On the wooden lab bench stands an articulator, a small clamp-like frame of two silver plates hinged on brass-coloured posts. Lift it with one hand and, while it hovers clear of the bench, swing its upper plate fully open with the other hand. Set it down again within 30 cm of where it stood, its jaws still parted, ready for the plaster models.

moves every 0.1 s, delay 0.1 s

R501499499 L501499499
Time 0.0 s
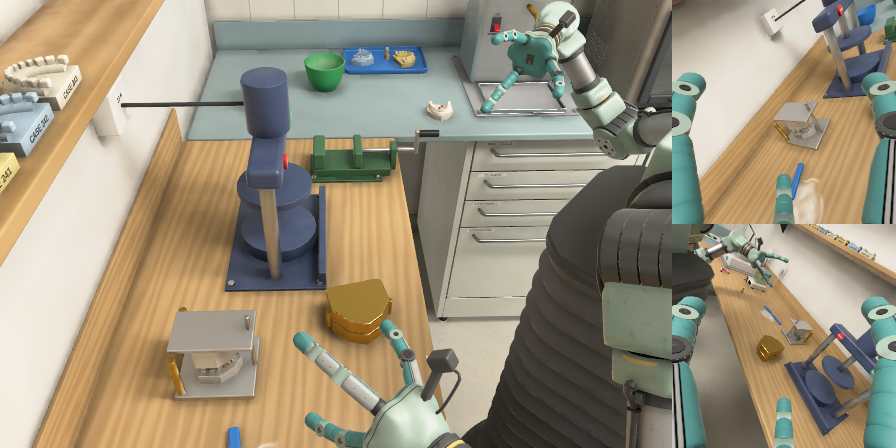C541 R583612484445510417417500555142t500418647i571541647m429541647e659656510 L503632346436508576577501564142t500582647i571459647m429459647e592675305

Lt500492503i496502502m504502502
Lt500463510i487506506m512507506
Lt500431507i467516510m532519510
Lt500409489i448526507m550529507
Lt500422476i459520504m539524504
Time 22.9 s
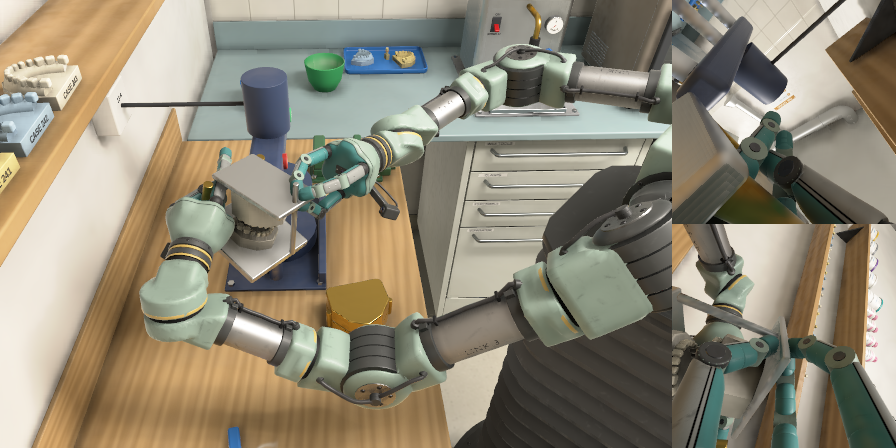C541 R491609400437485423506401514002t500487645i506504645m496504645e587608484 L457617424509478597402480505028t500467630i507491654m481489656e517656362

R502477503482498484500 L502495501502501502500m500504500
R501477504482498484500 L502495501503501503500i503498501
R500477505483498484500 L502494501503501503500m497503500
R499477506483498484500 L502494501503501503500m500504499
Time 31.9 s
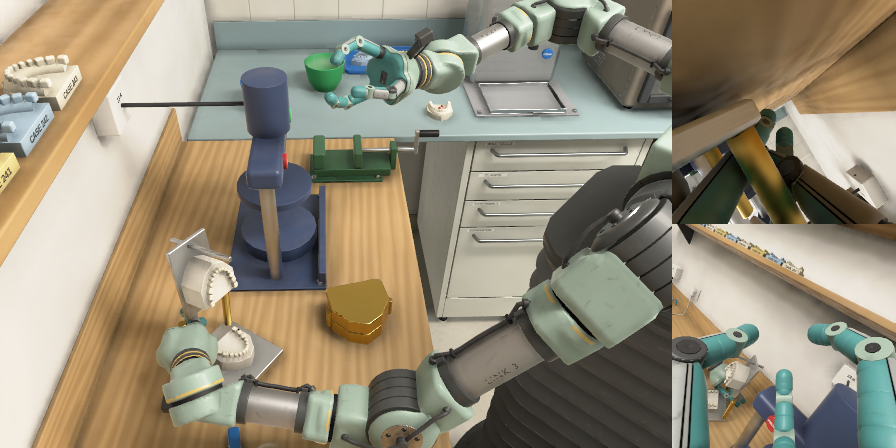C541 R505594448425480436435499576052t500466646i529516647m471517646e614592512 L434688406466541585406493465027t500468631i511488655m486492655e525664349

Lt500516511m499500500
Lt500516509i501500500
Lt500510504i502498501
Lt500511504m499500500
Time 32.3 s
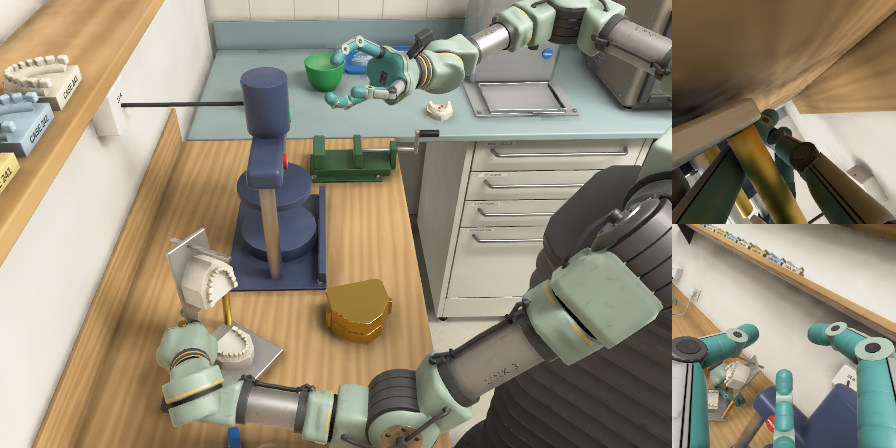C541 R505594448425480436435499576052t500466646i529516647m471517646e614592512 L434688406466541585406493465014t500485643i510491655m486492655e525664349

Lt500512504i497498500
Lt500514505i495500499
Lt500514504
hold
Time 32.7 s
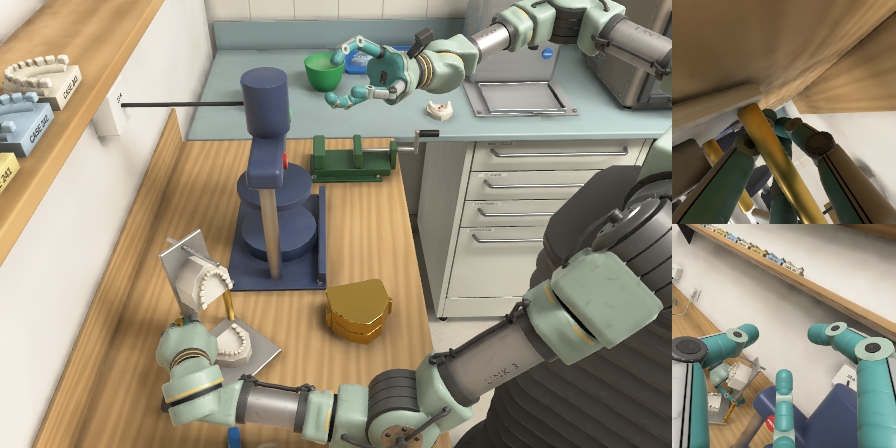C541 R505594448425480436435499576052t500466646i529516647m471517646e614592512 L434688406466541585406494465005t500502648i509489655m487491655e525664349

Lt500514503
L502497500499500500500t500514503
Lt500518503
Lt500522503
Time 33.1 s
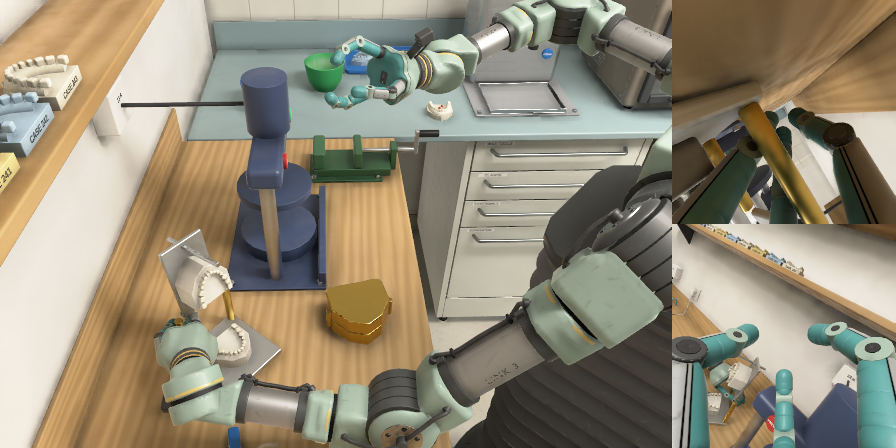C541 R505594448425480436435499576052t500466646i529516647m471517646e614592512 L434688406466541584406493465015t500519652i508489655m487491655e525664349

Lt500523502
Lt500523501
L503496499t500522499
L504494497
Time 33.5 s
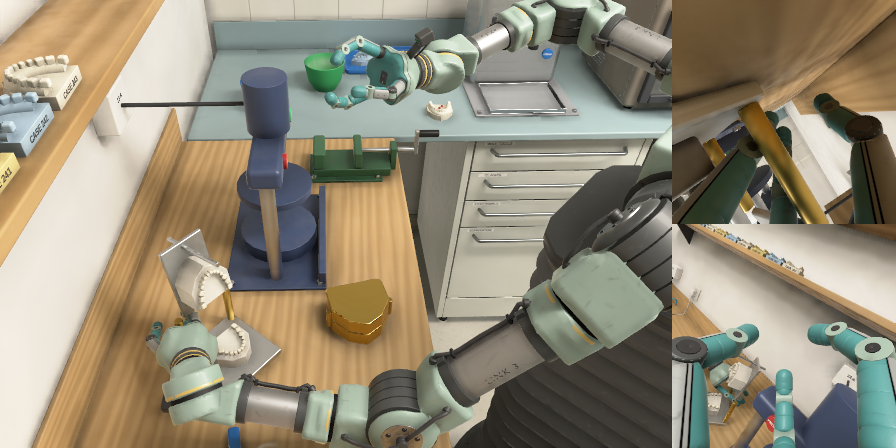C541 R505594448425480436435499576052t500466646i529516647m471517646e614592512 L434688406466542584406493465034t500547654i507489655m487491655e525664349

L505492495
L506490492t500503499
L507488491
L508487489
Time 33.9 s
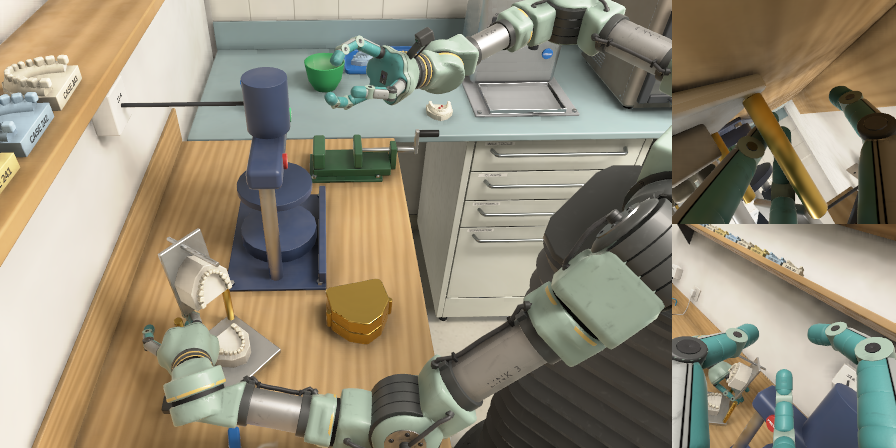C541 R505594448425480436435499576052t500466646i529516647m471517646e614592512 L435686404466542584406493465040t500556653i507489655m488491655e526665347

L509487487t500499500
L509487484t500499500e503500491
R502499500 L510487481
L510486479
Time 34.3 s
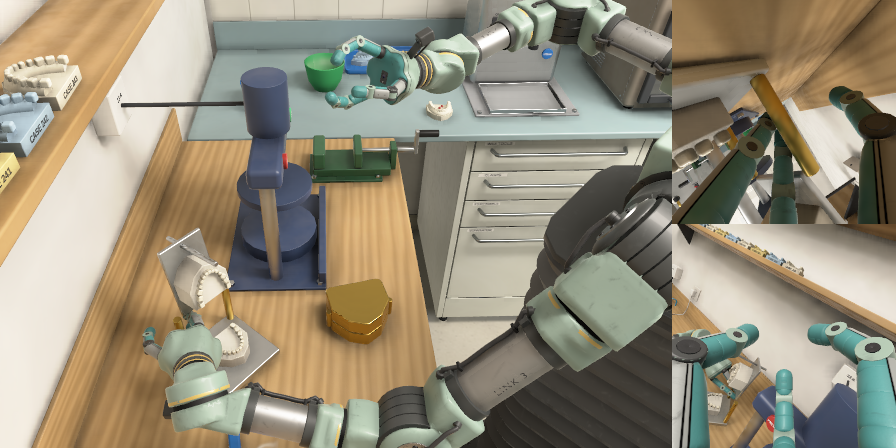C541 R505594448425480436435499576052t500466646i529516647m471517646e614592512 L438682399466542584406493465040t500555653i507489655m486491655e528666343

L511486477
L511484476t500504498
L512484476t500508496
L512482476t500510496
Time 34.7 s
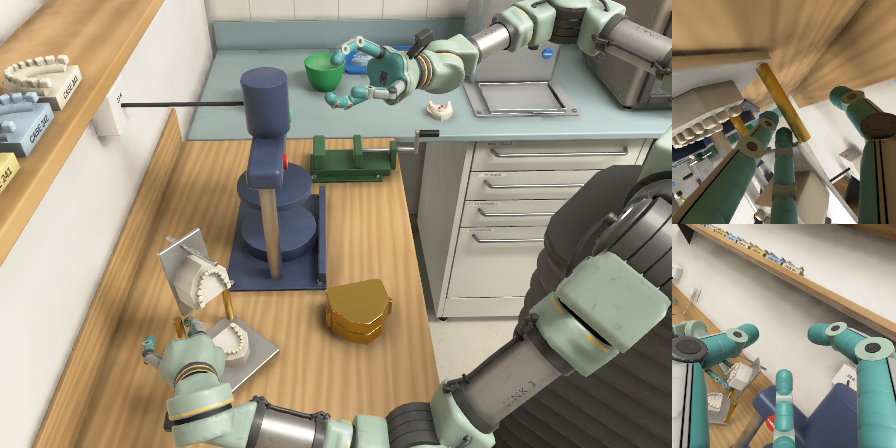C541 R505594448425480436435499576052t500466646i529516647m471517646e613592512 L441677391466542584406494465043t500558651i507489655m486492655e531666336

L512482478t500506497
L511481480t500501498
L510481482t500498498
L510482483t500500499
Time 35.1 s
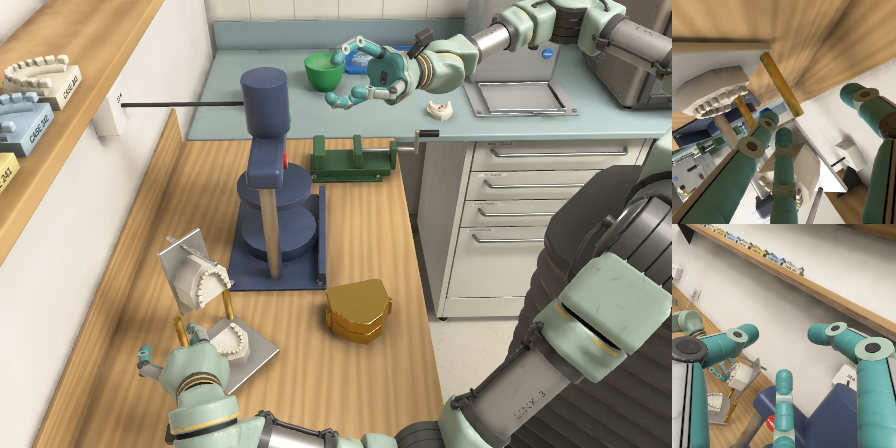C541 R505594448425480436435499576052t500466646i529516647m471517646e613592512 L444671384466542584406493465046t500563647i507489655m486492655e533665329

L510483484e502498491
L509483485t500501500e501497492
L508485487
L507486488
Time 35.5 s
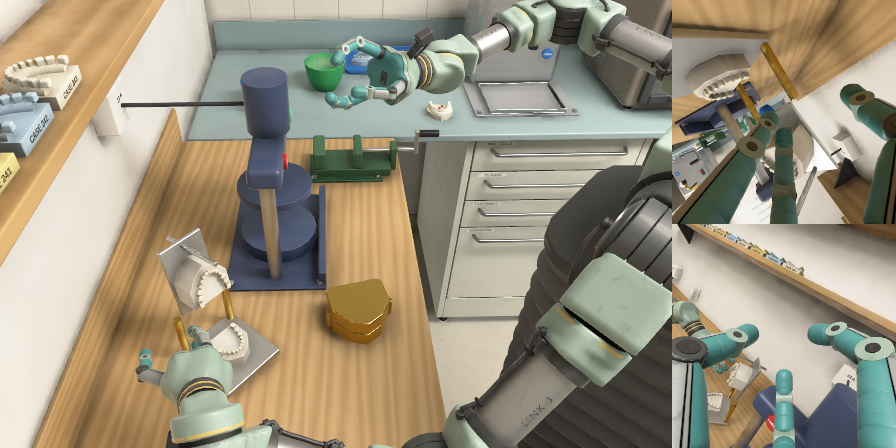C541 R505594448425480436435499576052t500466646i529516647m471517646e614592512 L447667378466542584406493465046t500564647i507489655m486492655e534664325

L507487489
L506489491
L505492494
hold
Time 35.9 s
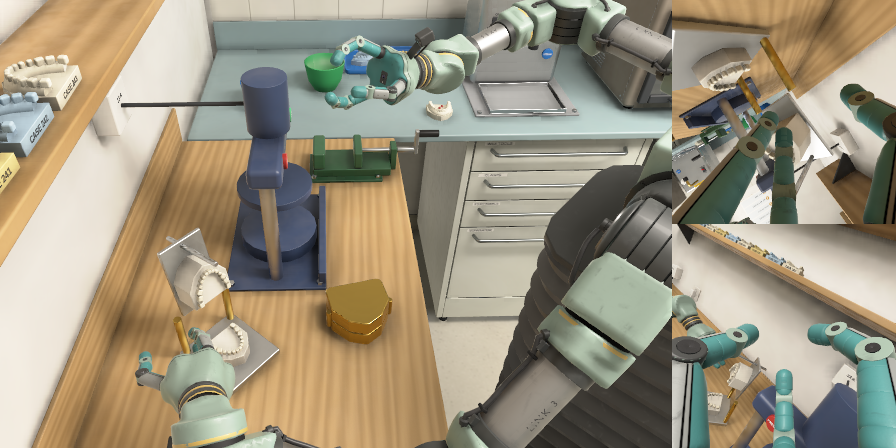C541 R505594448425480436435499576052t500466646i529516647m471517646e614592512 L448663375466542584406494465046t500564647i507489655m486492655e535663323

hold
hold
hold
hold
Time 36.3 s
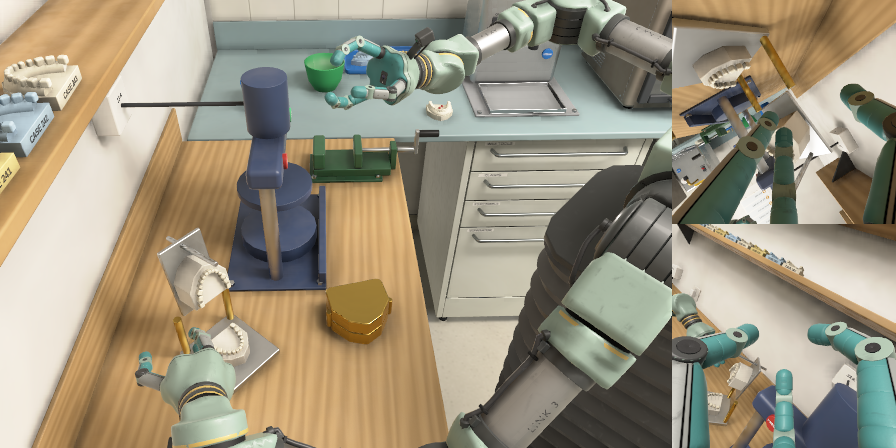C541 R505594448425480436435499576052t500466646i529516647m471517646e614592512 L449663375466542584406494465046t500564647i507489655m486492655e535663322

hold
hold
hold
hold
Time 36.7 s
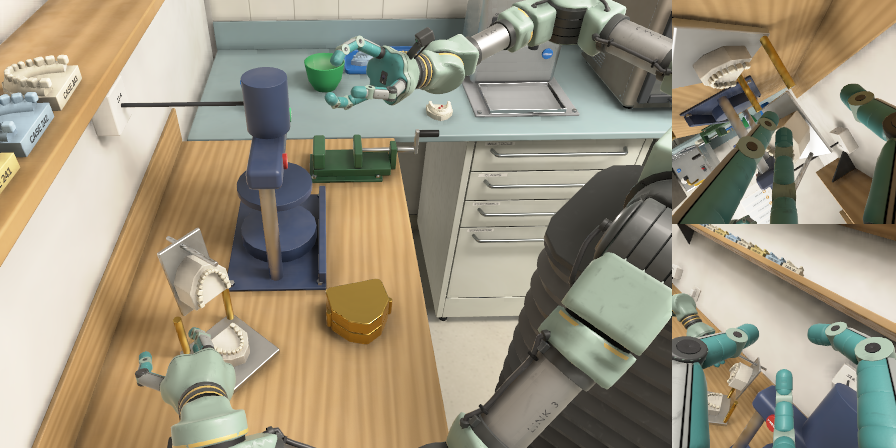C541 R505594448425480436435499576052t500466646i529516647m471517646e613592512 L449663375466542584406494465046t500564647i507489655m486492655e535663322

done
